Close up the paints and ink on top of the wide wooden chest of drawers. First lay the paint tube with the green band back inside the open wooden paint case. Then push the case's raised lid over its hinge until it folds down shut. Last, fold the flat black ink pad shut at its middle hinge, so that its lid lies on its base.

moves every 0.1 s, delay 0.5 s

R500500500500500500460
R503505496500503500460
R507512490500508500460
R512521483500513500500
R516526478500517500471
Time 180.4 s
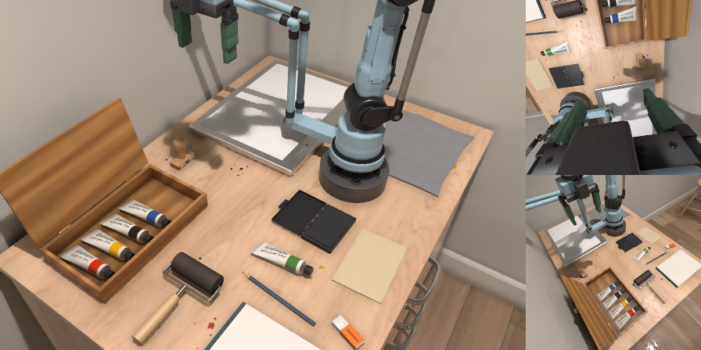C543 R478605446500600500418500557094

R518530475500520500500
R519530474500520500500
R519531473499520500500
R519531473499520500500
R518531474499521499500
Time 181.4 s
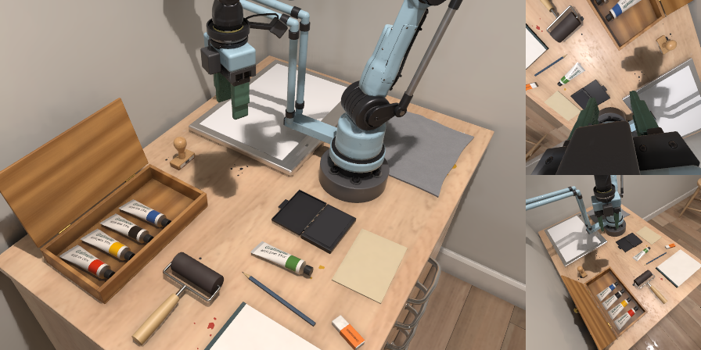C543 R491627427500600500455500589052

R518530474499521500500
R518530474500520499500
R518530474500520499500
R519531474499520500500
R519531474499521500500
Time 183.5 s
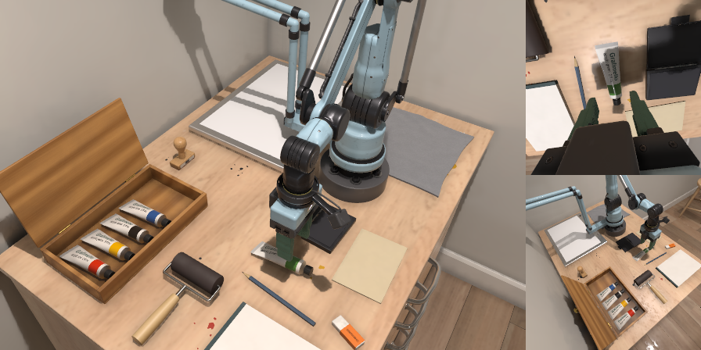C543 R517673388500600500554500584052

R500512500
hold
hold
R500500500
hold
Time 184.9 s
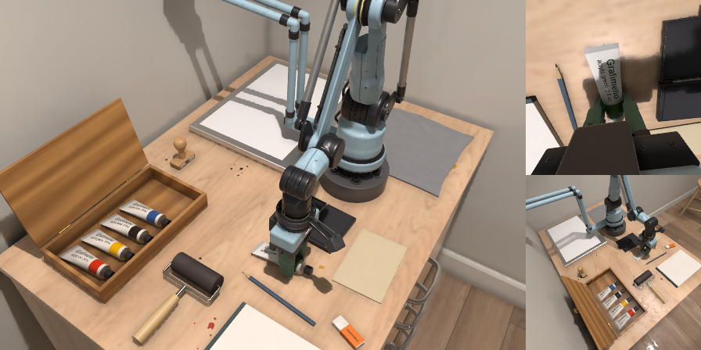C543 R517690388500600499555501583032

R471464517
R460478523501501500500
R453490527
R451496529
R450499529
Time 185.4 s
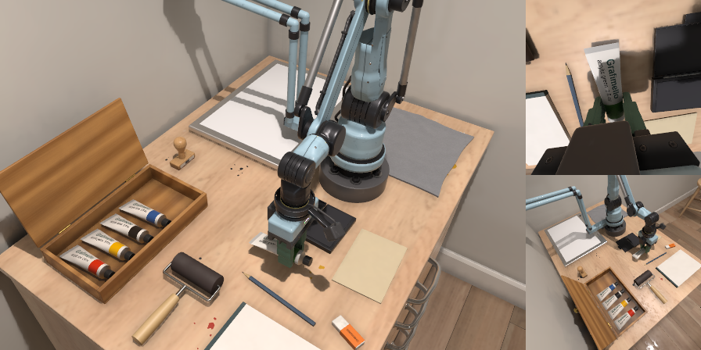C543 R516681389500600499555501583031

R450500529
R450500529
R450500529
R450500529501501501500
R450500529
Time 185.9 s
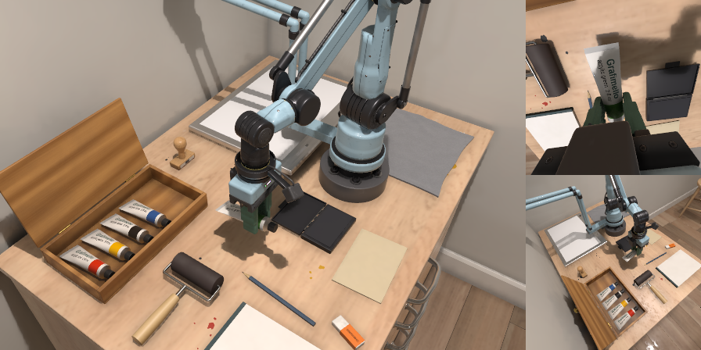C543 R498670400501600500556500583031

R450501529
R452503528
R461508523
R472511516
R485509509
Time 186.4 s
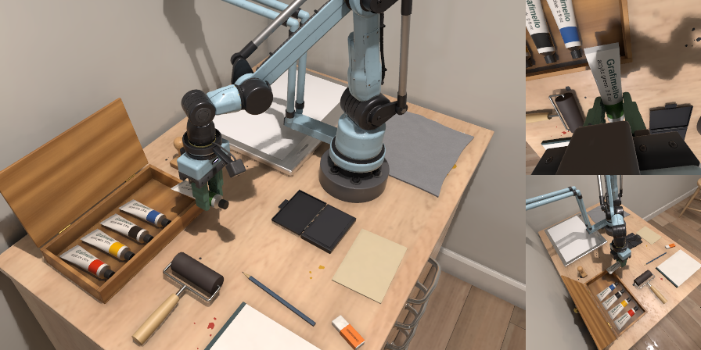C543 R472670416501600500557500582031

hold
hold
hold
R500511499
R500522499500501500500
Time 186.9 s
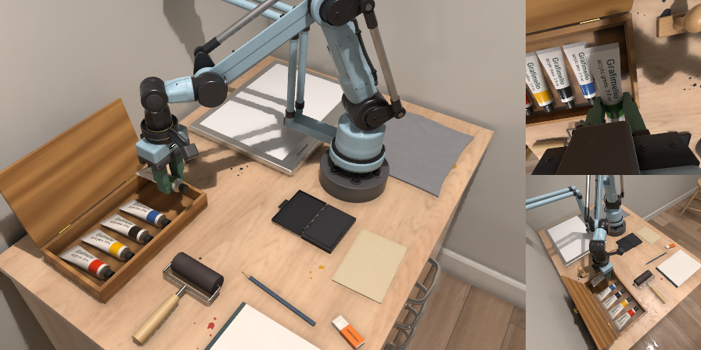C543 R454672427500600500557500582031

R500530499
R500530500
R500525500499500500500
R500518500499500500510
R500510500
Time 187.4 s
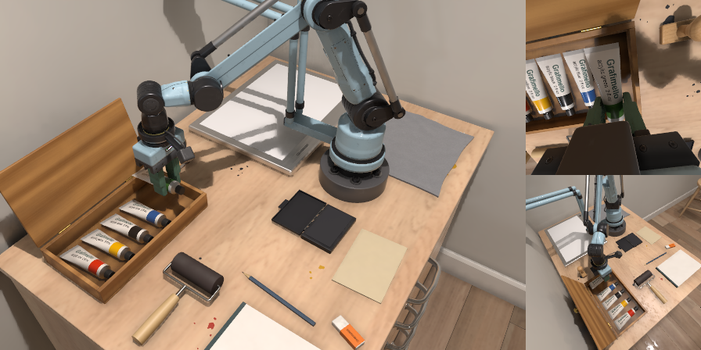C543 R453677428500600501557500582031

hold
R500501500
hold
hold
hold
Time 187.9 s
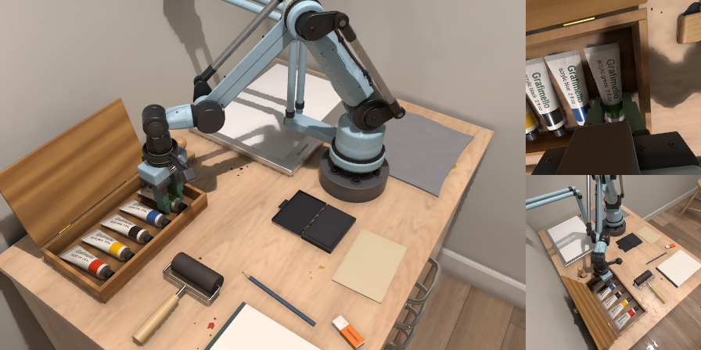C543 R453688428500600500557500582032

R500489500500495500500
R500478500500489500500
R498469501500484501500
R496465503500481502500
R493465506500479502500
R490467509500479501500
R488469511499479501500
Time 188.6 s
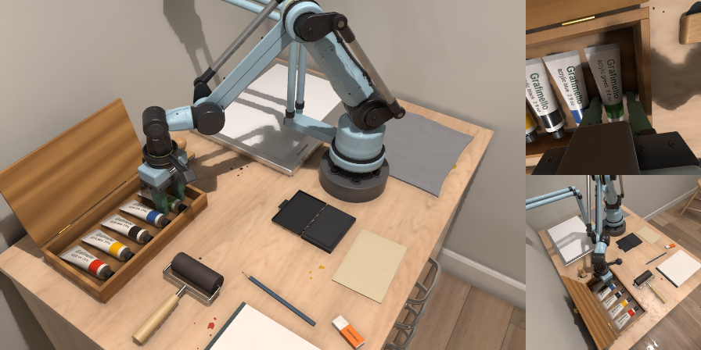C543 R453687428500600500556500583041

R487469513499479502500
R486469513500479502500
R486470514500479502500
R487470513500479502500
R487470513500479502500
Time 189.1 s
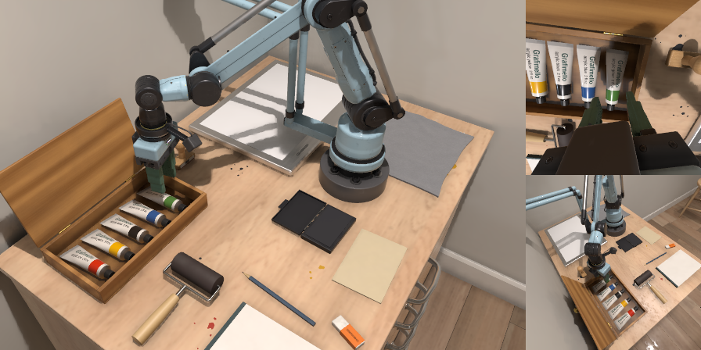C543 R450671430498600499527501596041

R486469513500480501500
R486469513500480501500
R487470513500479502500
R486471513500479502500
R485475513499479502500
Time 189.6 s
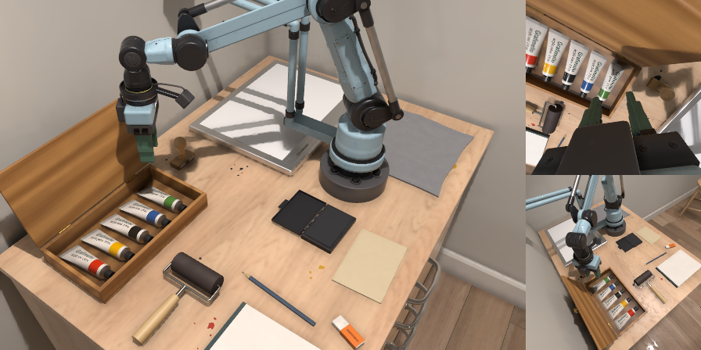C543 R444656437496600497491502600041

R484478513499479502500
R483484514500479502500
R481490513500479502500
R480496514500479502500
R480501513500480502500
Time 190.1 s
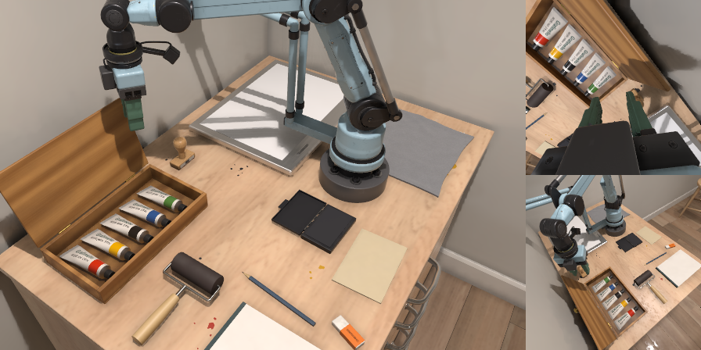C543 R437641443495600496457502590041

R484514511500485501500
R490526506500490501500
R503529497501495502500
R517523489503498503500
R530514481505500505500
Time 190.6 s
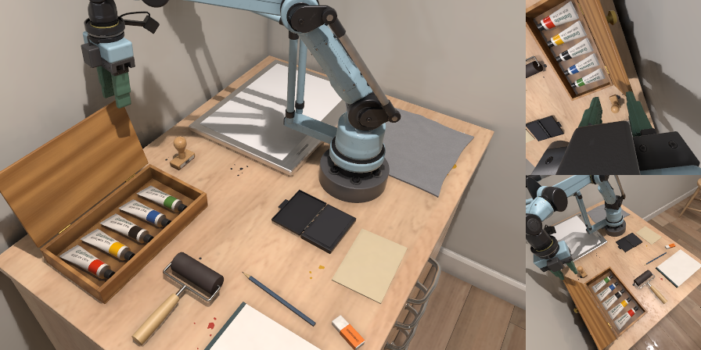C543 R429634450494600493428501570041

R537507477506500507500
R540506474509500511500
R541513474511501513500
R539521475512501515500
R536526477512501515500
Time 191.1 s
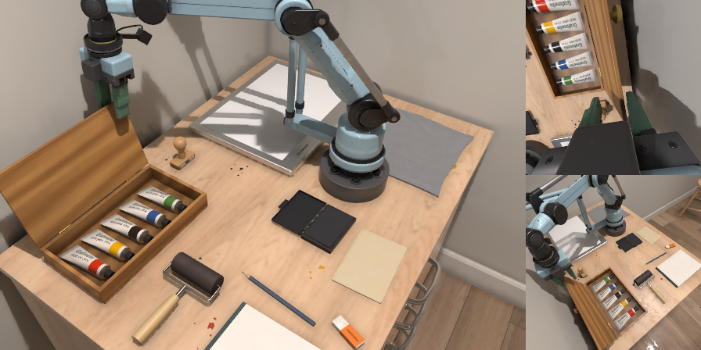C543 R427644451493599493418498557042

R532530479513501515500
R530528481513501515500
R527532483513501515500
R523534485512501514500
R518533488510502511500
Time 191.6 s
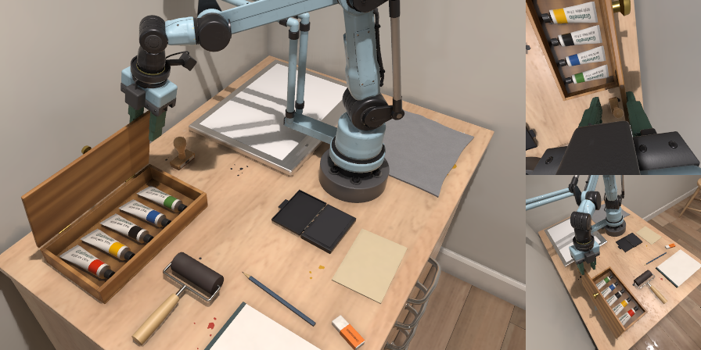C543 R445647439474596510421472555041

R515531491507502508500
R512527493504501504500
R509522494502500502500
R507515496
R504508497
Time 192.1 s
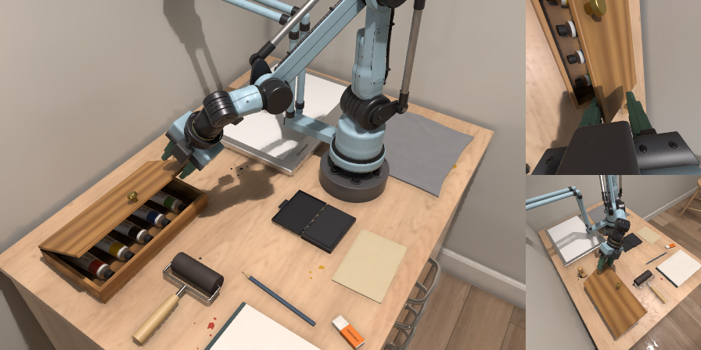C543 R460664429449580533434439545041

R503503498
R503500498
hold
R501499499
hold
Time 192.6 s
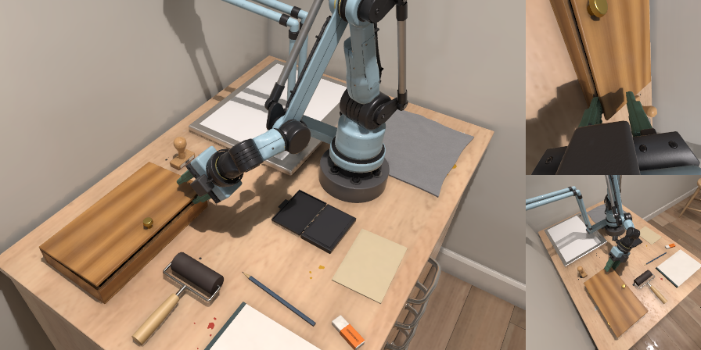C543 R465675426445574538439433542041

hold
hold
R508494496498500496500
R516489493495501492489
R525489494491501487500
R530494497489501485500
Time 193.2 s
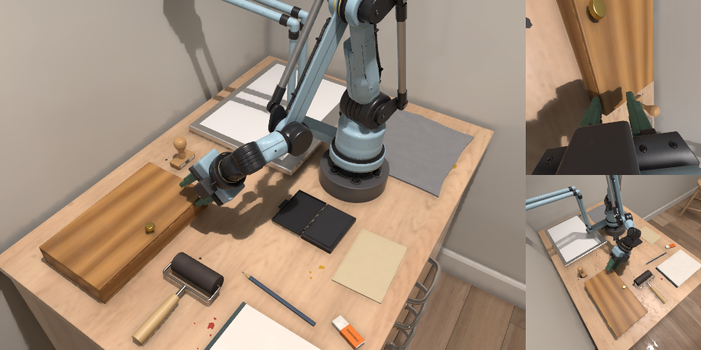C543 R466675425445574538439433542041

R533500501489500484500
R534504504489500484500
R534506506489501484500
R535507507489501483500
R535507507489501483500
R535506507489501484500
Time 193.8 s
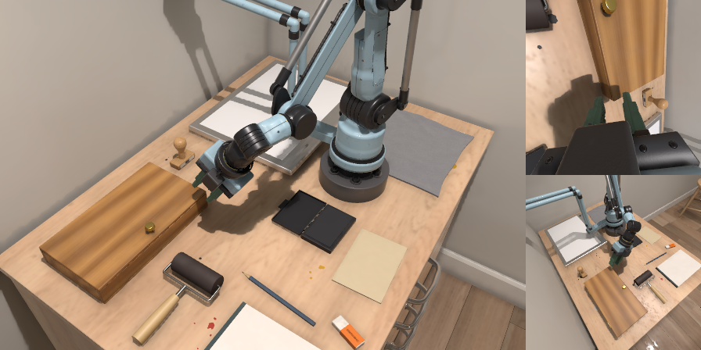C543 R474672423457585530430448549030

R535506507489501484500
R535506507489501484500
R535505506489501484500
R534504506489500484500
R528503505491500486500
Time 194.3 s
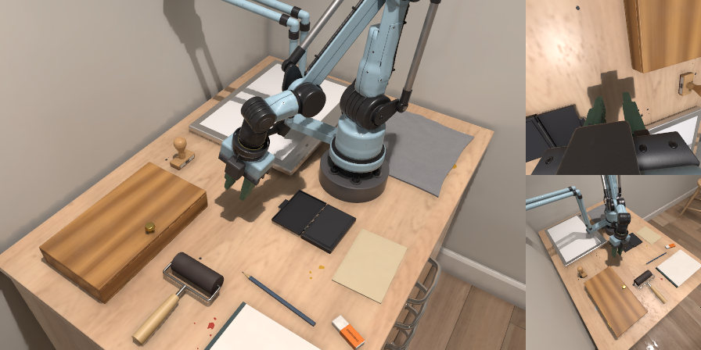C543 R491674425483598512421479557030

R521502504493500490500
R512501502497500494500
R505501501
hold
hold
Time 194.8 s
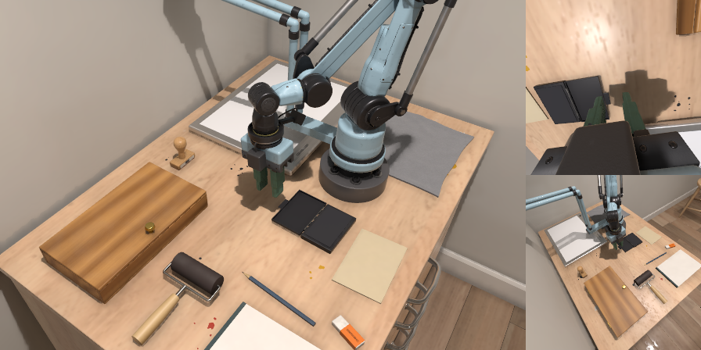C543 R510677428511599491420514559030

hold
R501509500
R502518499
R502524498
R501524498
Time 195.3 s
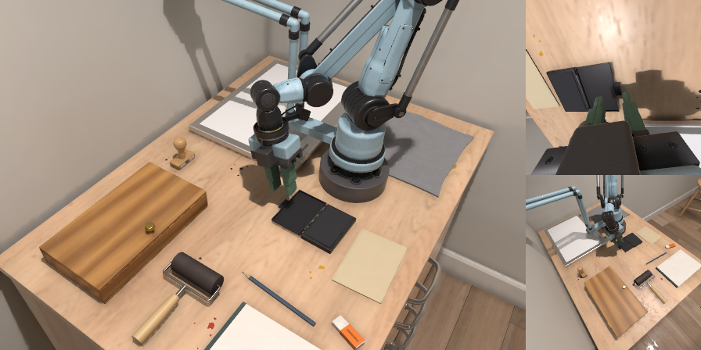C543 R514678429518597487422523558030

R502519499
R503513499
R505507497
R505503496
R504498496
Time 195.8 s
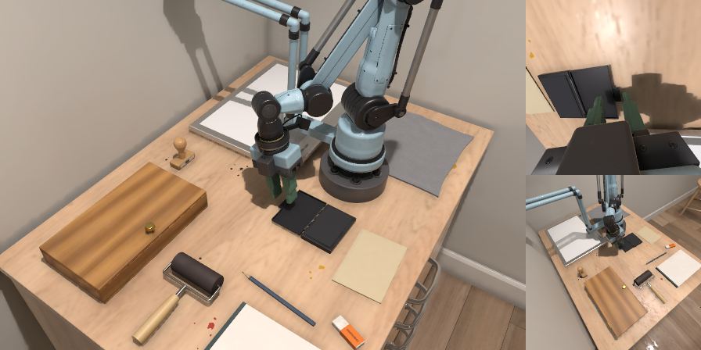C543 R515685428518597487422522558030

R503494498499500500500
R502489499
R502485499
R504481497
R506478495
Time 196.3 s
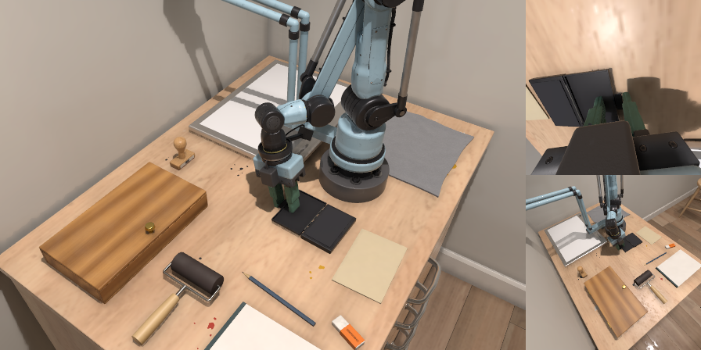C543 R517689427518598487422522558030

R509476493
R512475491
R517476489502500502500
R520479487504500505500
R522485485506500509500
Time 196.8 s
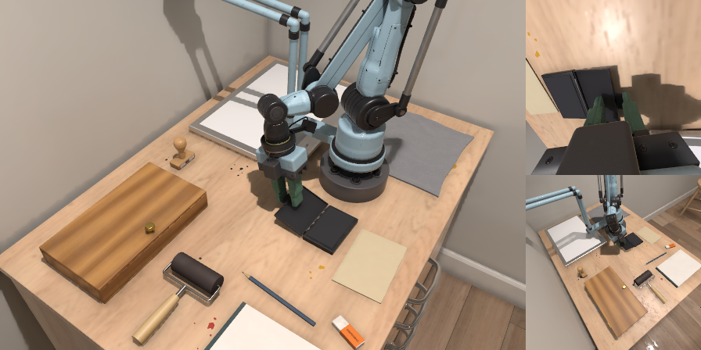C543 R518682426518597486422523558030

R522490484508500512500
R523495483509500513500
R522500484509500513500
R522504484509500513500
R521507485509500513500
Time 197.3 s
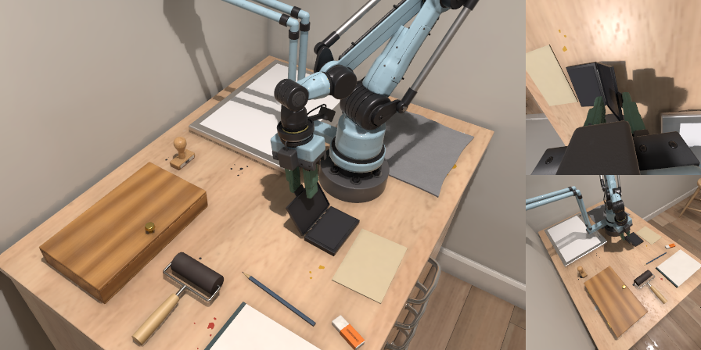C543 R525671421514599490421517559030

R520510485509500513500
R517514487509501513500
R515516489509501513500
R512516492509500513500
R510516493509500512500
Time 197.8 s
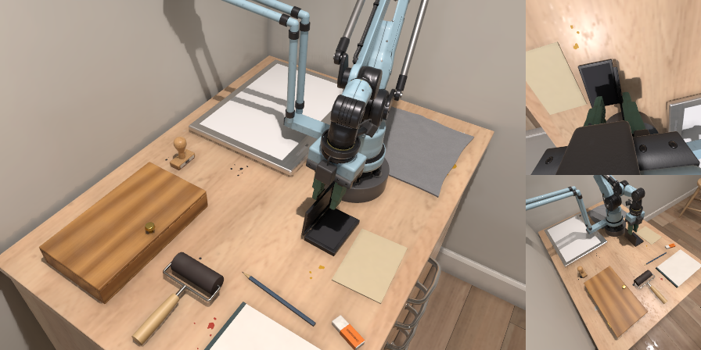C543 R536670413491599507420489559030

R507514495508500510500
R505512496506500508500
R504513497
R504515498
R503514498
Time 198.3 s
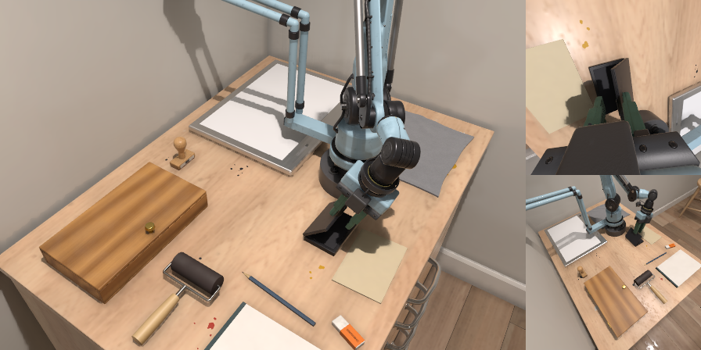C543 R544678407467591524427460555030

R503511498
R503507497
R504504497
R503502498
hold
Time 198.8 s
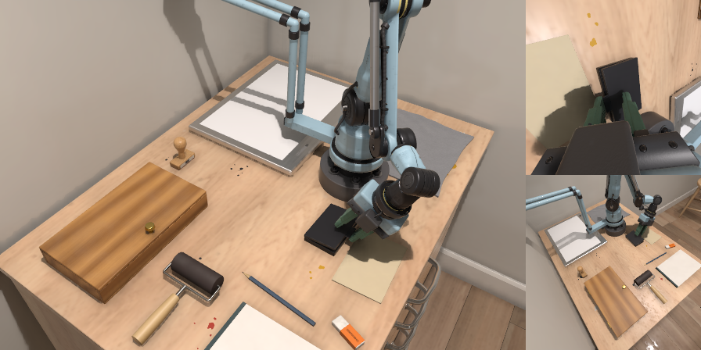C543 R546685406461587529430451552030

hold
hold
R504494498500500499500
R508487495499499498540
R509477494497499495540
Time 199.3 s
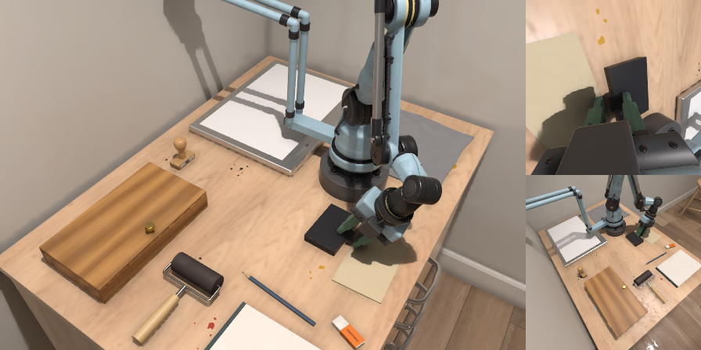C543 R547687405461588529430452552030

R506470495494500491540
R505463496492500489540
R506459496492500489540
R506460496493500491528
R505464497495500493500
R503476498497500495500
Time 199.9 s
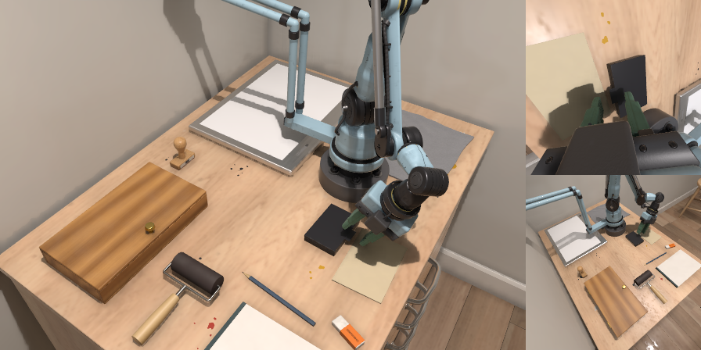C543 R550681403465590526427456553044

hold
hold
R500500500
hold
hold
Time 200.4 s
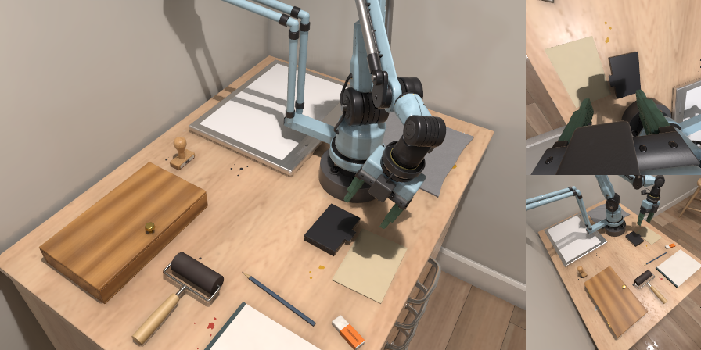C543 R552662401479597516422474557079

hold
hold
hold
hold
hold
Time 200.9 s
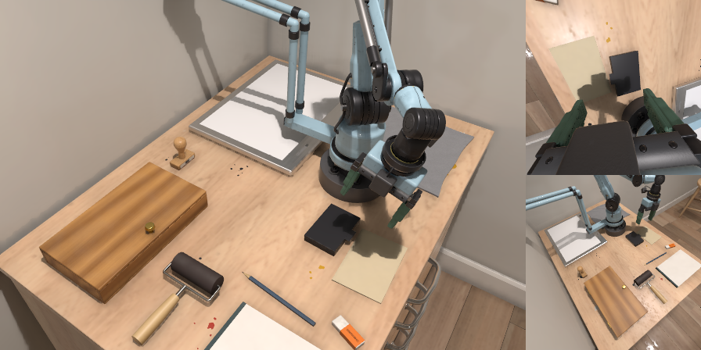C543 R553661401481597515422476557094

hold
hold
hold
hold
hold
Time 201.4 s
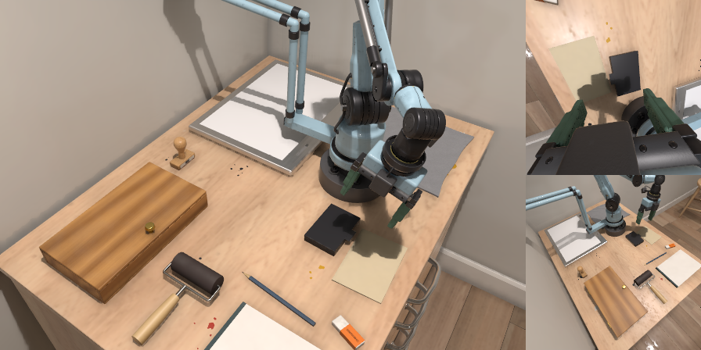C543 R553661401481597515422476557094

done
